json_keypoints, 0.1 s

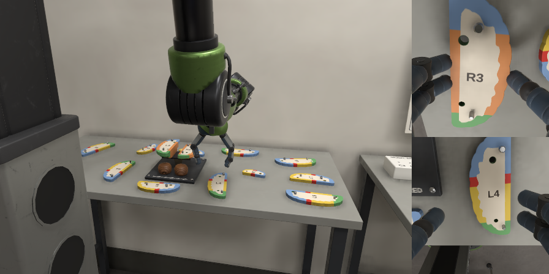R 479 -186 84, 0 -1 -100, 10 -99 1, 72, tips 0 -45 146, 12 44 147, -12 45 147. L 458 369 53, -1 1 -100, 100 -9 -1, 53, tips 0 35 145, 12 -35 146, -12 -35 147. Base. Camera -372 -348 452, 93 20 -32, 21 -98 0
{"right": {"points": [479.2, -185.6, 204.3, 474.5, -140.4, 84.0, 484.1, -232.2, 84.5], "thumb": [0.0, -45.0, 146.0], "index": [11.5, 44.4, 146.7], "middle": [-11.5, 44.6, 147.1]}, "left": {"points": [458.6, 368.3, 173.0, 493.8, 365.9, 52.6, 421.3, 372.1, 53.3], "thumb": [0.0, 34.8, 145.0], "index": [11.5, -35.1, 146.2], "middle": [-11.5, -35.0, 146.5]}, "base": [0.0, 0.0, 0.000]}

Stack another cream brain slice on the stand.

{"right": {"points": [470.8, -199.7, 171.8, 465.3, -155.6, 51.0, 475.9, -247.9, 52.6], "thumb": [0.0, -45.2, 146.0], "middle": [-11.5, 44.4, 147.1]}, "left": {"points": [480.8, 285.8, 193.0, 506.6, 276.6, 72.6, 452.1, 296.7, 73.4], "thumb": [0.0, 21.5, 142.3], "index": [11.5, -24.0, 144.4], "middle": [-11.5, -23.1, 144.5]}, "base": [-0.1, -0.1, 0.000]}
